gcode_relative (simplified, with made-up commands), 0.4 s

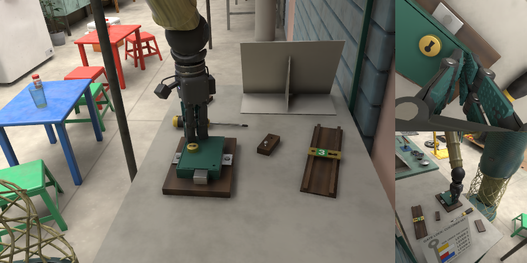R 669 -13 861, -1 0 -100, -17 99 0, 8. Camera 638 -699 1276, 4 85 -52, 99 -10 -8

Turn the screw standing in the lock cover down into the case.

G91 G1 X-0.7 Y-4.2 Z-0.1 A0.1 B0.0 C-24.4 S0.2
